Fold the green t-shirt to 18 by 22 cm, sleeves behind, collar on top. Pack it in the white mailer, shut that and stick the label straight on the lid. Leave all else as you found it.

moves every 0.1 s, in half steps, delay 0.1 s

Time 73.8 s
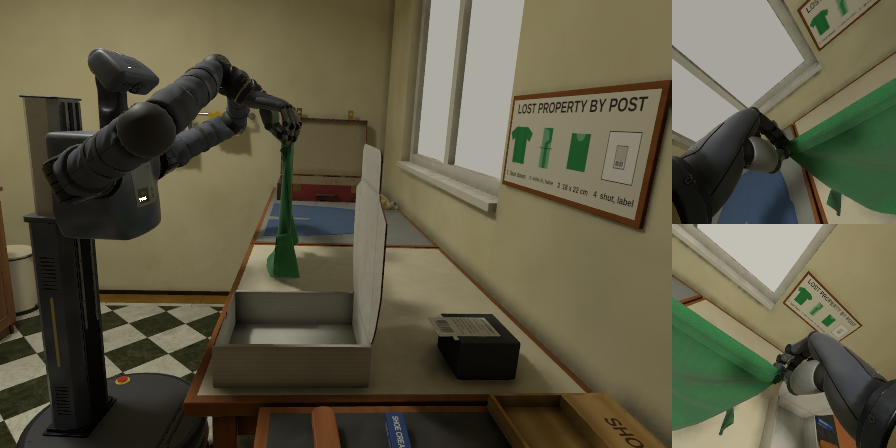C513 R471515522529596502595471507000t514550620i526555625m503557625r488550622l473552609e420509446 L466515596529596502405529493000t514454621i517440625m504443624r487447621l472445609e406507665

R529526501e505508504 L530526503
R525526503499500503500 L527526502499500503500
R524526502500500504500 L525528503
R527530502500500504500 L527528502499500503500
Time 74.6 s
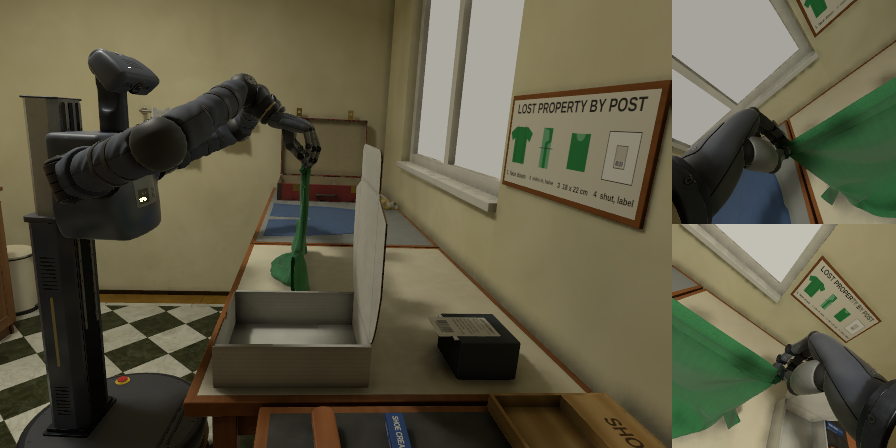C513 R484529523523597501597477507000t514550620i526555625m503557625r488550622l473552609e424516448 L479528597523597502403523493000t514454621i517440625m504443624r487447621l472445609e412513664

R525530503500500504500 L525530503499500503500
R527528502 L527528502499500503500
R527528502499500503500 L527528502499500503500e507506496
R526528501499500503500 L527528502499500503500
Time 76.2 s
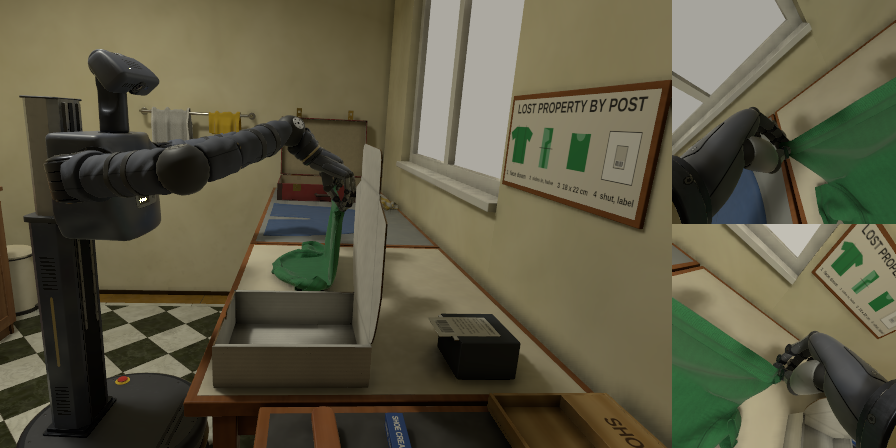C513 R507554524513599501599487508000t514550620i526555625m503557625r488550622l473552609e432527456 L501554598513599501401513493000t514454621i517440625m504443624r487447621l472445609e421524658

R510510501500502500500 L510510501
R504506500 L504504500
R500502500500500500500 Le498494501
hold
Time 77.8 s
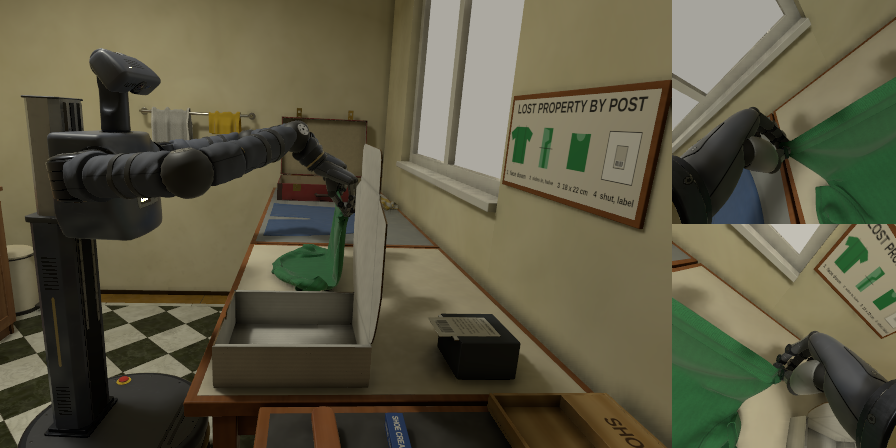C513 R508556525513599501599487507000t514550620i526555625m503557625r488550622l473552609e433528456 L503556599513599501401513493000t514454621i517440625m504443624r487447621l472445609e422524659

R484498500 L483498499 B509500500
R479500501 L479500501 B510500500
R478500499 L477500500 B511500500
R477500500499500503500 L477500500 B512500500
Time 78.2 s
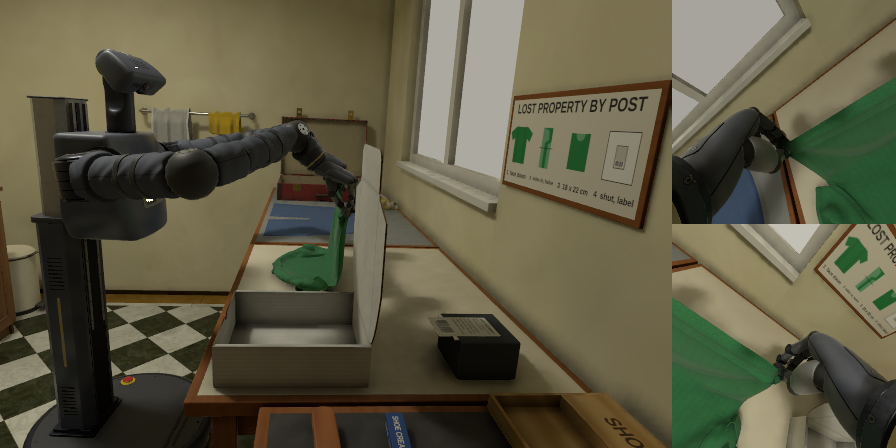C513 R508556525513599501599487507000t514550620i526555625m503557625r488550622l473552609e436528454 L503556599513599501401513493000t514454621i517440625m504443624r487447621l472445609e424524661

R474500499 L474500499 B513500499
R472500500 L472500500 B514500499
R469500500 L469500500 B515500500
R469500500 L469500500 B516500500
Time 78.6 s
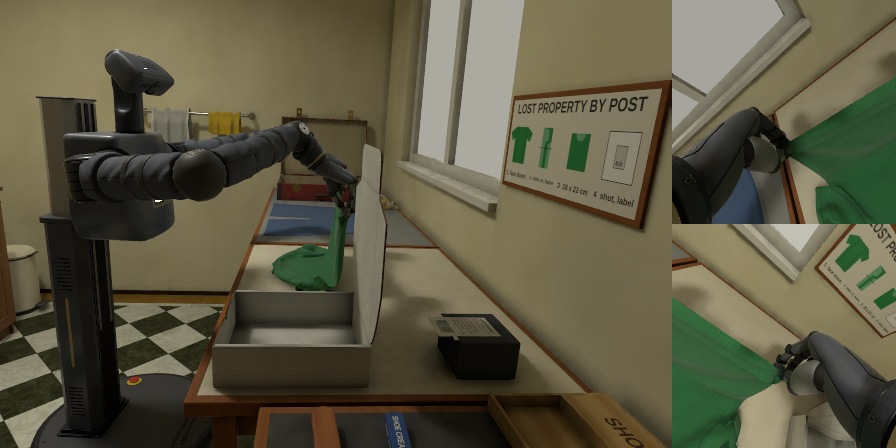C513 R508556524512599501599488507000t514550620i526555625m503557625r488550622l473552609e440528452 L503556598513599501401513493000t514454621i517440625m504443624r487447621l472445609e427524663

R469500500 L469500500 B516500500
R468500501e492492486 L469500500e486492511 B516500500
R467500499 L467500499 B517500500
R467498499 L465498500 B517500500
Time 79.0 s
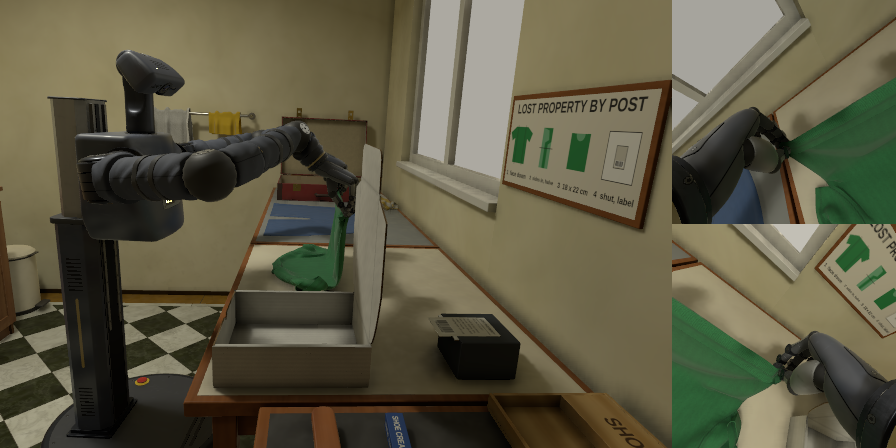C513 R508556524512599501599488507000t514550620i526555625m503557625r488550622l473552609e445527450 L504556598513599501401513493000t514454621i517440625m504443624r487447621l472445609e431524665

R468500501 L468500501 B516500500
R469500500 L469500500 B516500500
R469498500 L468500501 B516500500
R469498500 L469500500 B515500500
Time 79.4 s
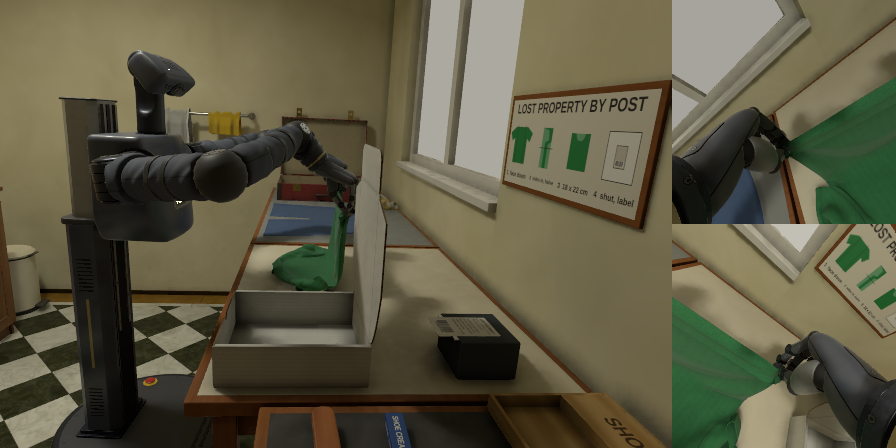C513 R509556524512599501599488507000t514550620i526555625m503557625r488550622l473552609e451527447 L504556598513599501401513493000t514454621i517440625m504443624r487447621l472445609e436524668

R472500500 L471500499 B514500500
R472500500 L474498499 B514500500
R474498499 L474500499 B513500500
R478498499 L477500500 B511500500
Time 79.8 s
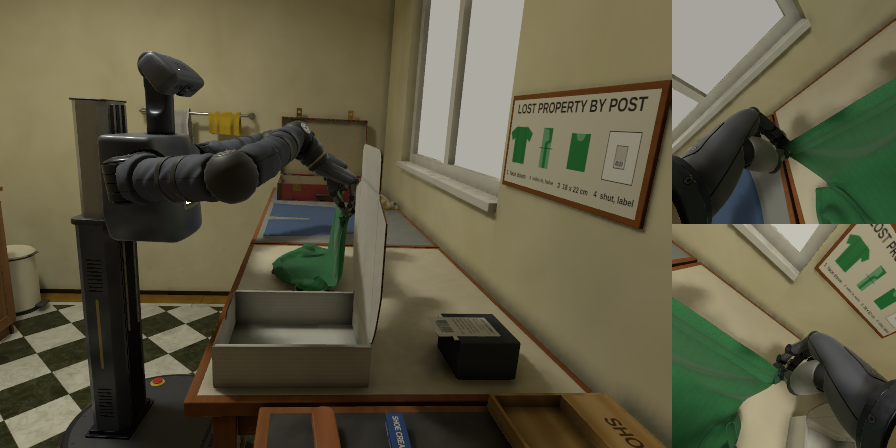C513 R509556524512599501599488507000t514550620i526555625m503557625r488550622l473552609e456527446 L504556598513599501401513493000t514454621i517440625m504443624r487447621l472445609e440524670

R478500499 L479500501 B510500500
R479500501 L481498500 B509500500
R484500500 L486498499 B508500500
R488500500 L488500500 B507500500
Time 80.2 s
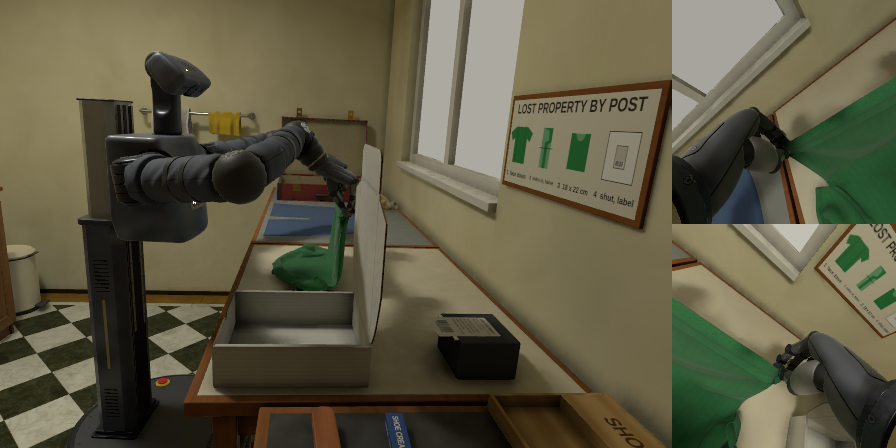C513 R509556524512599501599488507000t514550620i526555625m503557625r488550622l473552609e461527444 L504556598513599501401513493000t514454621i517440625m504443624r487447621l472445609e444524671

R491500501 L490500499 B505500500
R493500500 L493500500 B503500500
L496498500
R497498499
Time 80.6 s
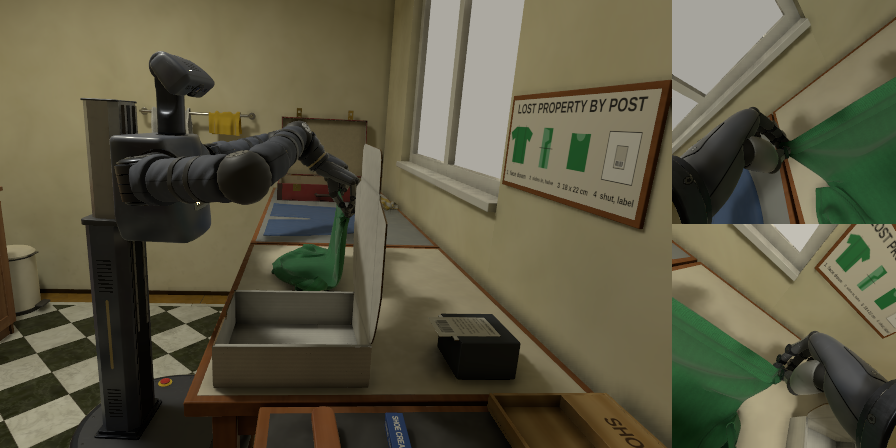C513 R509556524512599501599488507000t514550620i526555625m503557625r488550622l473552609e462527444 L504556598513599501401513493000t514454621i517440625m504443624r487447621l472445609e445524671

hold
hold
hold
hold
hold
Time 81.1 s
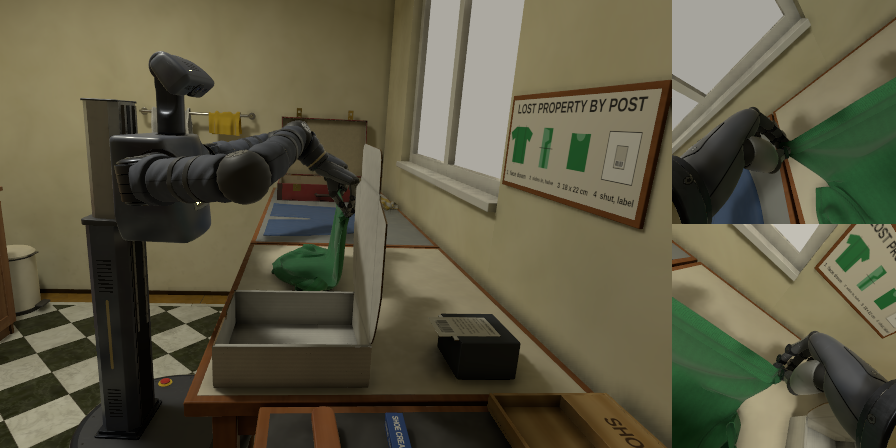C513 R509556524512599501599488507000t514550620i526555625m503557625r488550622l473552609e462527444 L504556598513599501401513493000t514454621i517440625m504443624r487447621l472445609e445524671

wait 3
R503504501 L503504501
R507510500498502501500 L507510500
R513516502498504501500 L513516502501498502500
R518520503497506499500 L517520501
R523524503496506500500 L522524501498498501500
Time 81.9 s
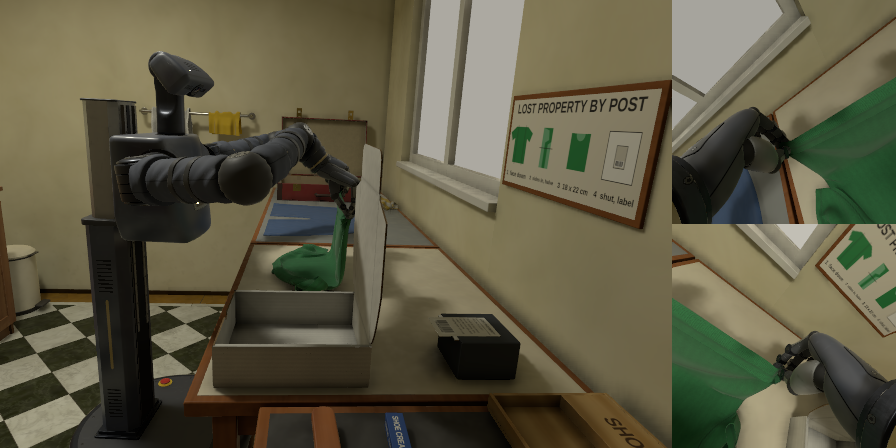C513 R510558525511599500599489506000t514550620i526555625m503557625r488550622l473552609e463527445 L505558599512599501401512492000t514454621i517440625m504443624r487447621l472445609e445525671

R524528502497506502500 L524528502498498501500
R525528503497506502500 L525530503499498503500
R525528503496508500500 L527528502501498502500
R525528503496508500500 L527528502501496502500
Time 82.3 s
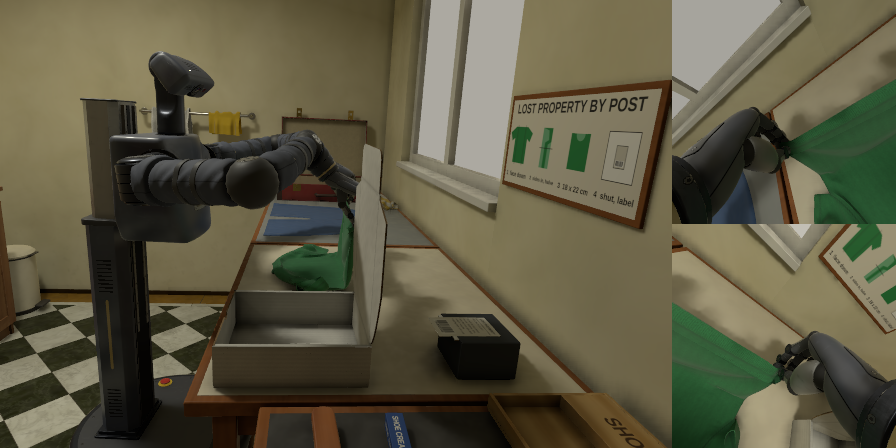C513 R516565525510599496599490501000t514550620i526555625m503557625r488550622l473552609e466530449 L511565599511599501401511491000t514454621i517440625m504443624r487447621l472445609e448528670

R525528503496506500500 L524528502
R528526504496504500500 L524526502
R528526504496504500500 L527526502498498501500
R527526502497506502500 L527526502
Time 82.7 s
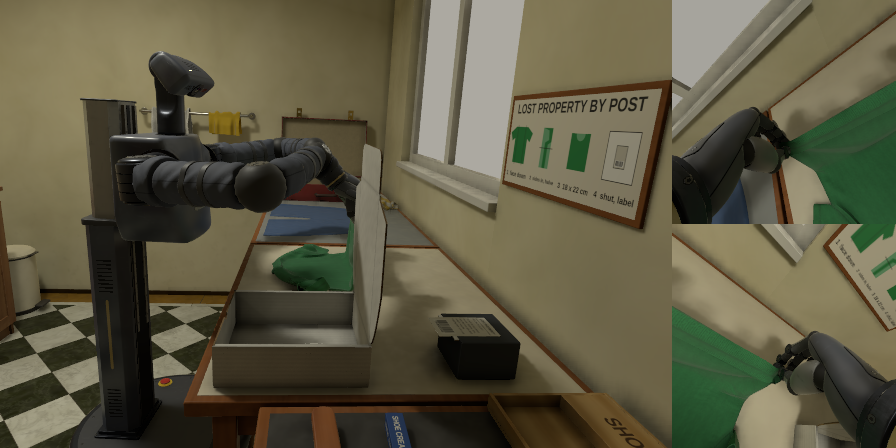C513 R522571526509599492599491497000t514550620i526555625m503557625r488550622l473552609e469533454 L517571599510600501401510489000t514454621i517440625m504443624r487447621l472445609e450531668

R527526502497506502500 L527526502
R527526502496504500500e509504518 L527526502500498500500e511504491
R527526502496504500500e510504520 L527526502
R527524502497504499500e509506518 L527524502
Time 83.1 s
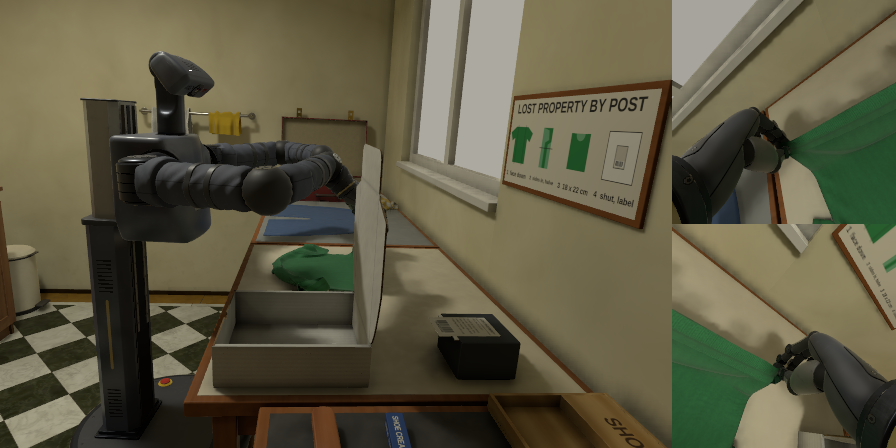C513 R528577526507599488599492493000t514550620i526555625m503557625r488550622l473552609e471534458 L523577600509600501401509488000t514454621i517440625m504443624r487447621l472445609e453533666

R528526504497504499500 L527526502501500502500
R530526503496504500500 L530524503
R530524503496504500500 L530524503500498500500
R529524501496504500500 L529524501
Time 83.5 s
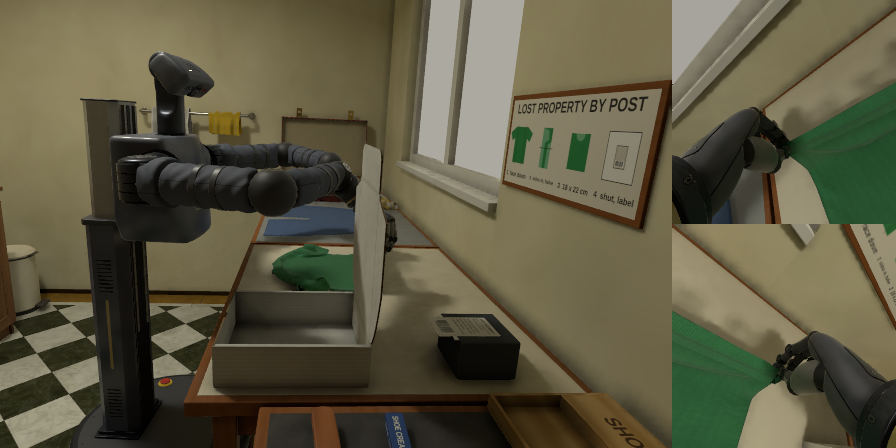C513 R534582527507599486599492491000t514550620i526555625m503557625r488550622l473552609e473536461 L529582600508600501401508488000t514454621i517440625m504443624r487447621l472445609e455534664

R527524502496504500500 L529524501
R529524501 L529524501
R530524503498502501500 L529524501500498500500
R530524503497504502500 L530524503
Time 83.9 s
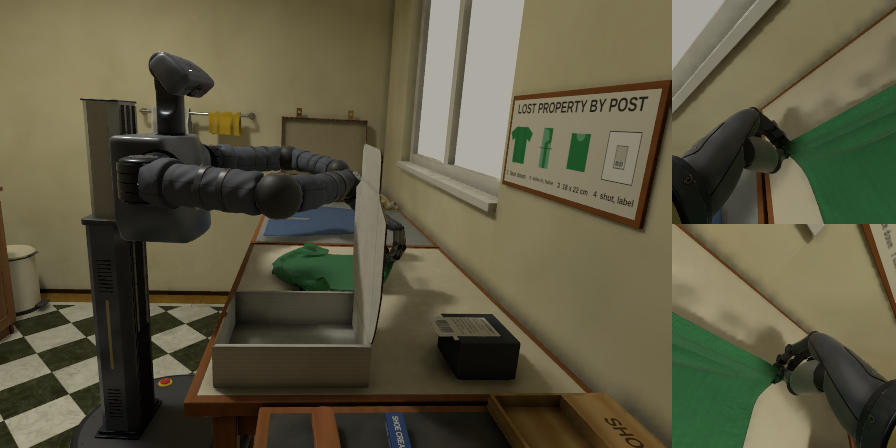C513 R540587527506598483599492488000t514550620i526555625m503557625r488550622l473552609e474539466 L535587601508600501401508487000t514454621i517440625m504443624r487447621l472445609e457537661

R530522503 L530522503
R530522503497502499500 L530522503500500500500
R530522503 L530522503498500501500e512502486
R532522502498500501500 L530522503
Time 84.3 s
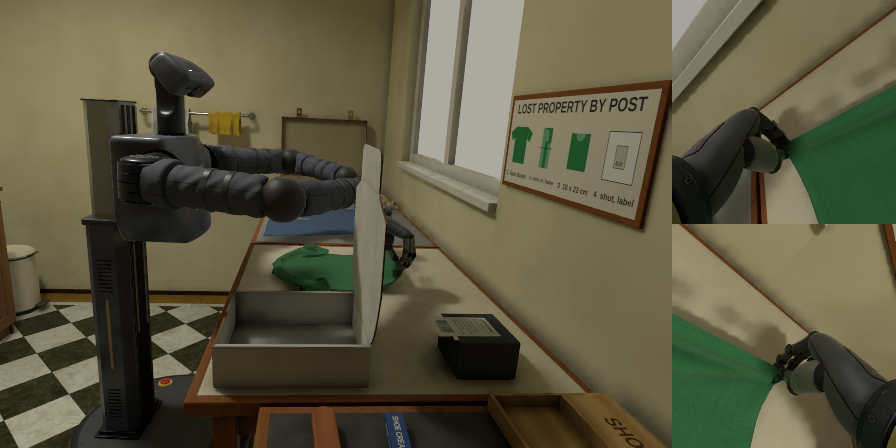C513 R547592528504598481599493486000t514550620i526555625m503557625r488550622l473552609e476541472 L542592601507600501401508486000t514454621i517440625m504443624r487447621l472445609e460540658

R532522502498500501500e505504527 L532520502500500500500
R530522503 L531522500e515514479
R529522501 L530522503501500502500e514518480
R532522502498500501500 L530524503e514514480
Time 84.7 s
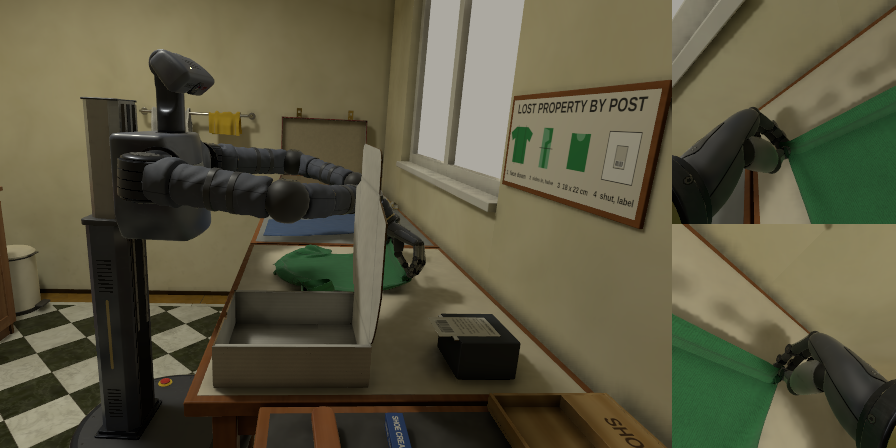C513 R554598528503598480599494486000t514550620i526555625m503557625r488550622l473552609e477544479 L549598602506600501401506486000t514454621i517440625m504443624r487447621l472445609e464542653

R532518502 L533518504
R527518502 L529518501
R524516502500500500500 L524516502
R519512500 L519510500
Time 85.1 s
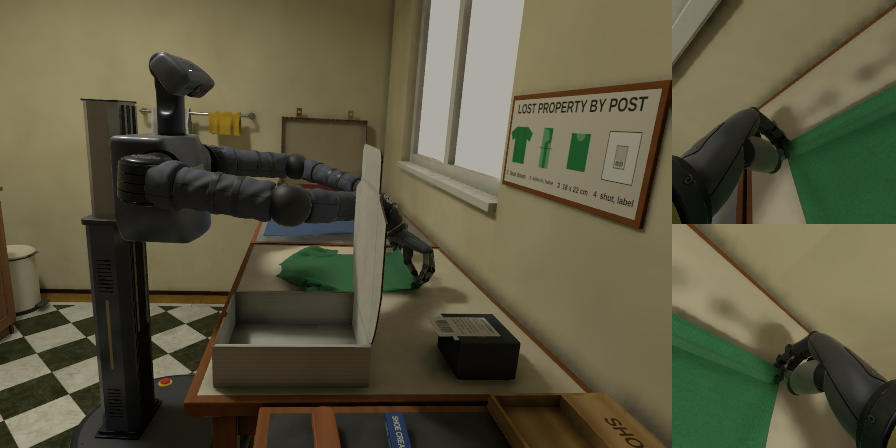C513 R560602528502598479599495486000t514550620i526555625m503557625r488550622l473552609e478546484 L555602602505600501401506486000t514454621i517440625m504443624r487447621l472445609e466543650

R513508502 L513508502
L505504501500500500500
R501500502
hold
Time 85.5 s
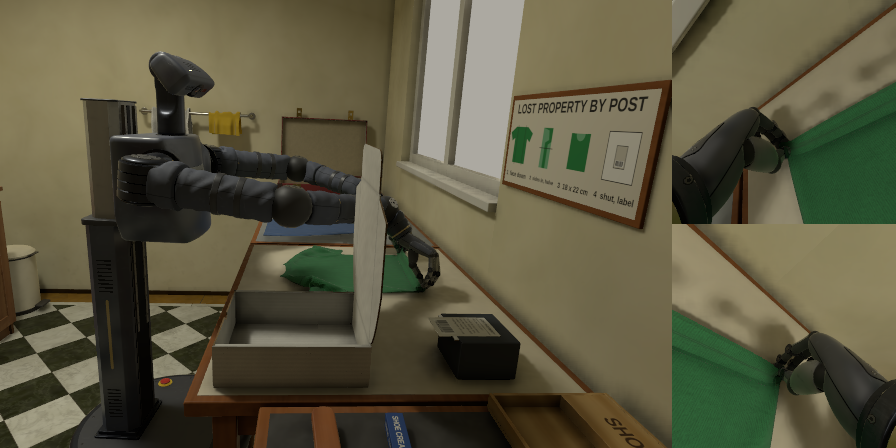C513 R563604529502598479599495486000t514550620i526555625m503557625r488550622l473552609e478548488 L558604602505600501401506486000t514454621i517440625m504443624r487447621l472445609e467545647

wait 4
Rt504520489i494483493m501490496r500502500l499502500 Lt505477488i502519493m500508497r500499500l500499500
Rt502503499i495492497m501496498r500506500l499505500 Lt503493497i503511497m500503499r500496500l500496500
Rt501488503i496501499m501501499r500508500l500506500 Lt502508503i503503500m500499501r500494500l500494500
Rt501485504i498503500m501502500r500507500l499507500 Lt501511503i502501500m501498501
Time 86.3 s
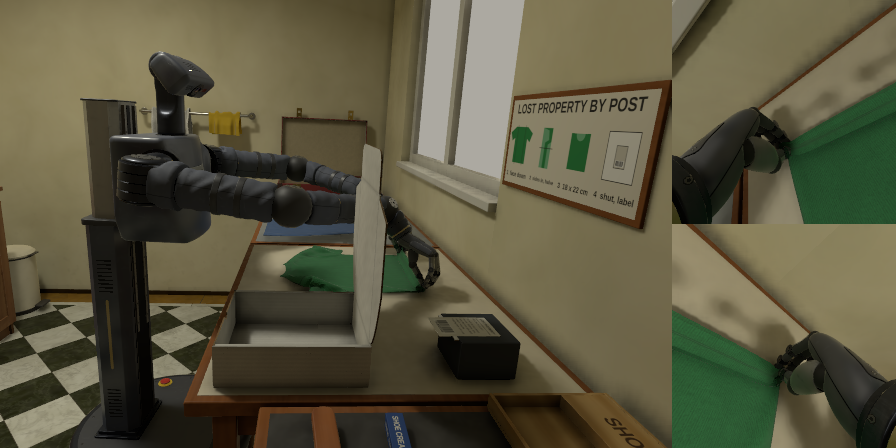C513 R563604529502598479599495486000t513550620i524556626m503557626r488553622l472555609e478548488 L558604602506600501401506486000t515455622i520441625m504444625r487445621l472443609e467545647

Rt502483504i497502499m501501499l500505500 Lt500511503m500498501
Rt501490502i498503500m500502500r500503500l500504500 Lt500508501i501499500m500497500r500498500l500498500
R502500499t500494500i499505500m500505500r500505500l501505500 L502500499t500506500i500495500m500495500r500496500l500495500
Rt500497500 Lt500503500i500496500
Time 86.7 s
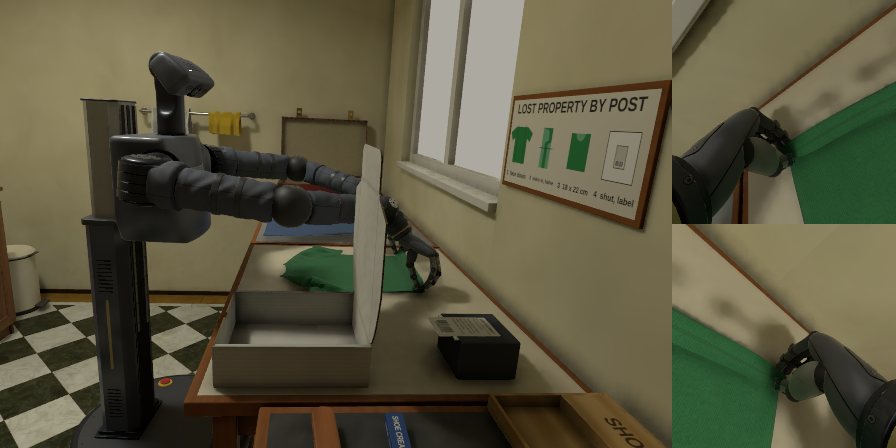C513 R564604529502598479599495486013t515532624i520560625m504560625r488561622l472563609e478548488 L558604603506600501401506486013t515468625i521440625m504440625r487439621l472437609e467545647

Rt500499500 L500500500498500501500
Rt500498500i500503500m500503500r500503500l500503500 Lt500501500i500498500m500498500r500497500l500498500
Rt500496500i500504500m500504500r500504500l500505500 L500498500t500504500i500495500m500496500r500495500l500496500
Rr500504500l500504500 Lm500496500
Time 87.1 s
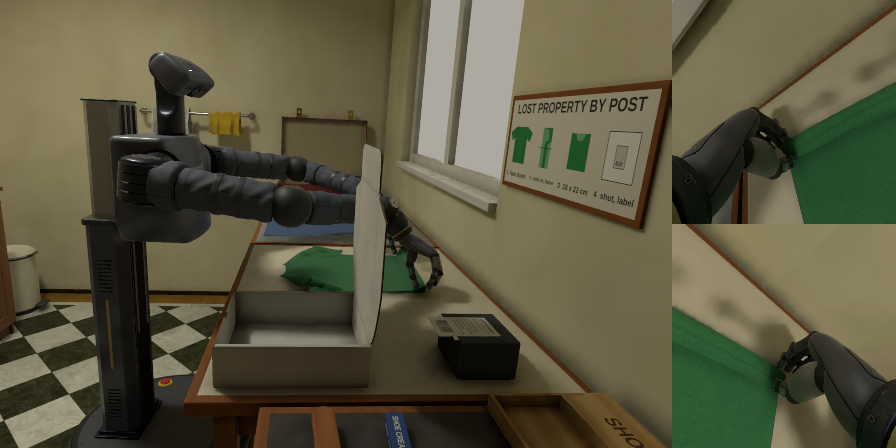C513 R564604529502598479599495486019t515530624i521564625m504564625r488564622l473566609e478548488 L559604603505600500401505486018t515470625i521437625m504436625r487436621l472434609e467545647

hold
Rt500498500i500502500m500502500r500502500l500502500 L500500500r500499500l500498500
Rt500495500i500505500m500505500r500504500l500504500 Lt500505500i500496500m500496500r500496500l500495500
R501500502m500504500l500504500 Lm500496500
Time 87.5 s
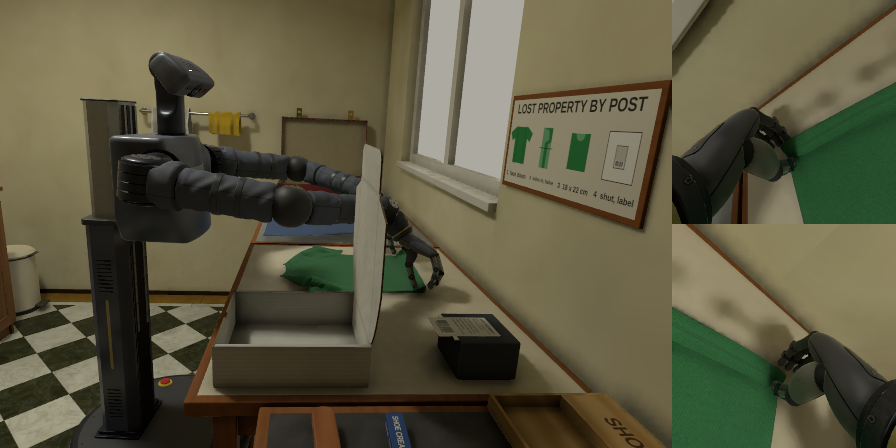C513 R564604529502598479599495486026t515526624i521567625m504568625r488568622l473570609e478548488 L559604602505600500401505486026t515473625i521433625m504433625r487432621l472430609e468545647

Lr500497500
Lt500501500
hold
Rt500498500i500502500m500503500r500503500l500503500 Lt500501500i500498500m500498500r500498500l500499500
Rt500496500i500504500m500504500r500505500l500504500 Lt500504500i500495500m500495500r500495500l500496500
Rm500504500 Li500496500m500496500r500496500
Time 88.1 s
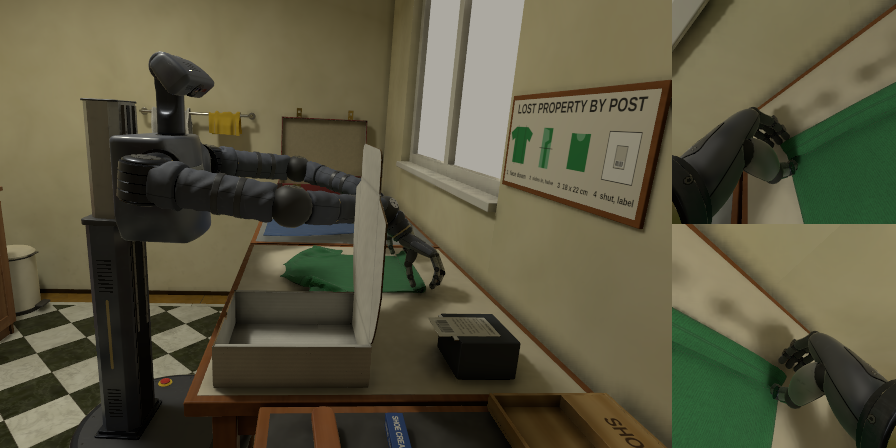C513 R564604529502598479599495486035t515522624i521572625m504572625r488572622l472574609e478548488 L559604602505600500401505486034t515478625i521429625m504429625r487428621l472426609e468545647

Rl500502500
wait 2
Rt500497500i500502500m500502500r500502500l500502500 Lt501502500i500499500m500499500r500499500l500498500
R502498499t500495500i500504500m500504500r500504500l500504500 L502500499t501505500i500496500m500496500r500496500l500495500
Ri500504500l500504500 Li500496500m500496500r500496500
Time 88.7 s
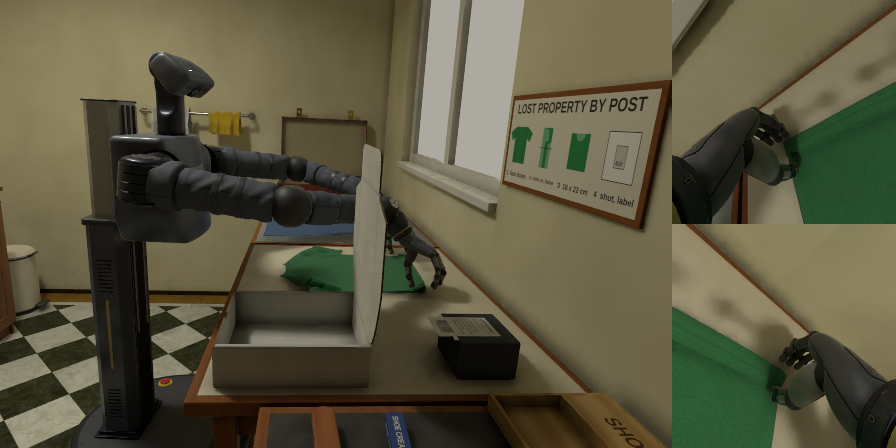C513 R564604529502598479599495486043t515518624i521576625m504576625r488577622l472578609e478548488 L559604602505600500401505486042t515482625i521425625m504424625r487424621l472422609e468545647

Lt500503500
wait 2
Rt501498500i500502500m500502500r500502500l500502500 Lt500502500i500498500m500498500r500498500l501499500
Rt501496500i500504500m500504500r500504500l500504500 Lt500504500i500495500m500495500r500495500l501498500
R500500500i500504500m500504500 Li500496500m500496500l501498500
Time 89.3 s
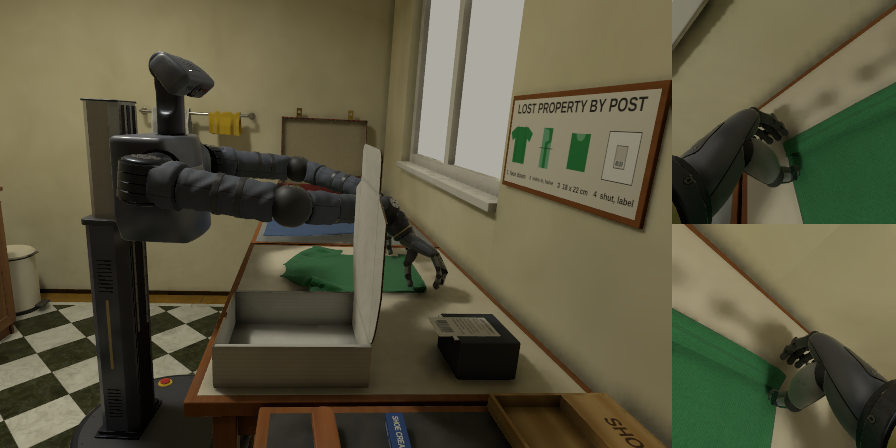C513 R564604529502598479599495486051t515513624i521580625m504580625r487581622l472583609e478548489 L559604602505600500401505486051t515486625i521420625m504420625r487420621l472417609e468545647

L501498502l500498500
Rt500498500i500502500m500502500r500502500l500501500 Lt500502500i500498500m500498500r500498500l500497500
R500500500t500495500i500505500m500505500r500505500l500504500 Lt500505500i500495500m500495500r500496500l500494500
Ri500504500m500504500 Li500496500m500496500
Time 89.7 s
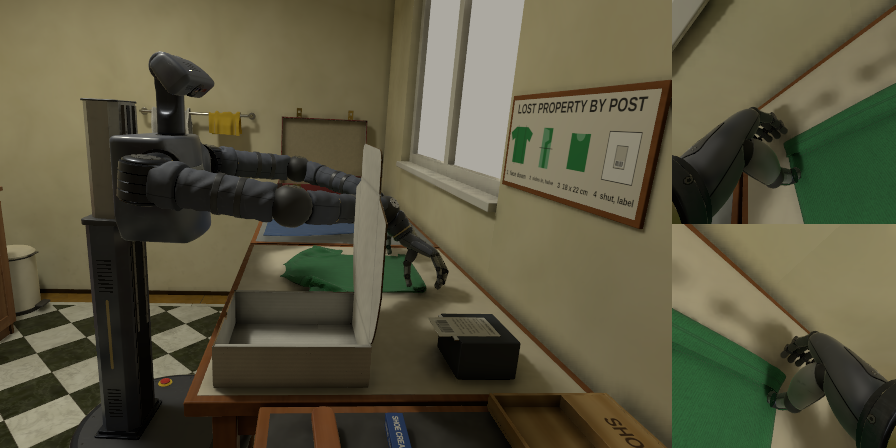C513 R564604529502598479599495486059t515510624i521584625m504584625r487584622l472586609e478548489 L559604602505600500401505486059t515490625i521416625m504416625r487415621l473414609e468545647

Ll500498500
R500500500
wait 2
R499502498 L502502499
R500504496499500498500t500501500i500499500m500499500r500499500l500499500 L503506501501500497500r500501500l500501500
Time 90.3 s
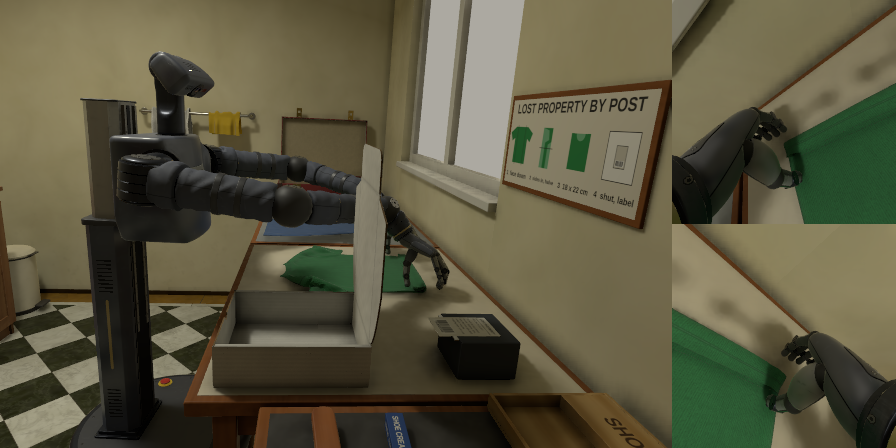C513 R564604529502598479599495486067t515506624i521588625m504588625r487589622l472590609e478548489 L559604602505600500401505486067t515494625i521412625m504412625r487412621l473410609e468545647

R500506493497500495500 L504508502501500495500t500495500i500503500m500502500
R500508493499500494500t500502500m501500500r500497500l500498500 L507508503500498493500t500497500i500502500r500502500l500502500
R499508494500500493500t500507500i500497500m500499500r500498500 L509508504502498492500t500490500i500505500m500503500
R500506496499500491500t500503500m500497500r500497500l500498500e500496488 L511506503502500492500t500499500i500502500r500503500l500502500
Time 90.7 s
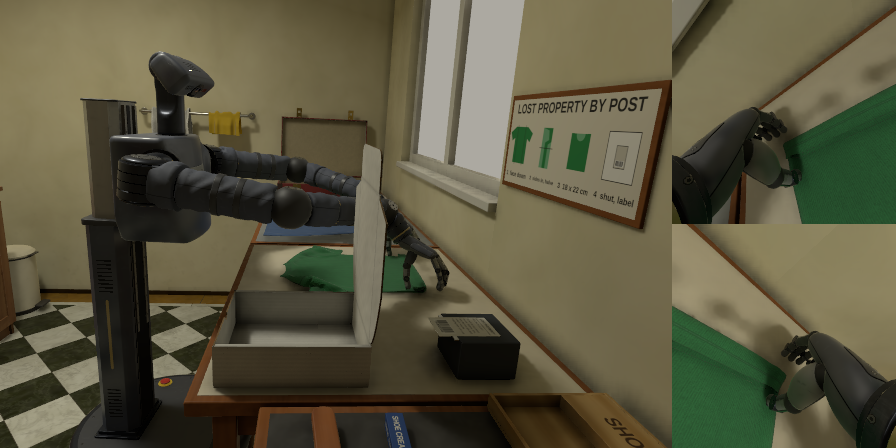C513 R564605528505597478599492486065t515507624i521587625m504587625r487587622l472588609e478548487 L560605603508600501401508486063t515491625i521414625m504414625r487413621l473411609e468546647

R503502498499500491500t500509500i500495500r500494500l500495500 L513502502502500492500t500494500i500504500m500503500r500507500l500506500
R507500500499500491500t500501500i500498500m500497500r500498500l500498500 L513500502501500490500t500502500i499500500m500501500r500504500l500503500
R513500502498500492500t500505500i500497500m500499500r500495500l500496500 L514500501501500490500t500496500i500502500m500501500r500505500l500505500
R518500503498500492500t500499500i500499500m500497500r500499500l501500500 L515500502502500492500t500501500i500499500r500501500l500501500
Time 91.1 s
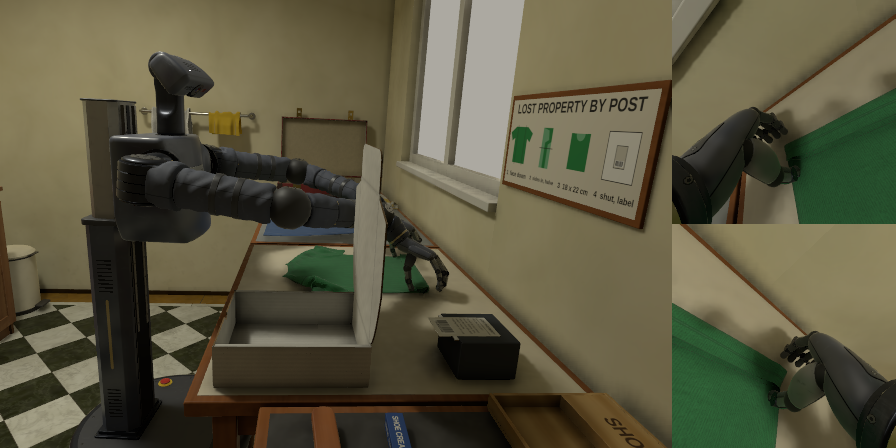C513 R565606527512597477598485486055t515513624i521582625m504584625r487582622l472584609e478548486 L563606603515599502402515486055t515487625i521418625m504416625r487419621l473417609e468547647

R521500504498500489500t501504500i500498500m500499500r500496500l500496500 L517500501502500492500t500495500i500503500m500502500r500503500l500503500
R518498503498500489500t501500500m500497500r500500499l500500499 L516498500501500490500t500499500i500502500m500503500r500499500l500499500
R517500501499500491500t501506500i500497500m500499500r500496500l500496500 L516498500501500490500t500493499i500504500r500503500l500503500
R517500501499500491500t500501500i500498500m500497500r500501500l500501500 L514498501501500490500t500500499i500502500m500503500r501500500l499500500
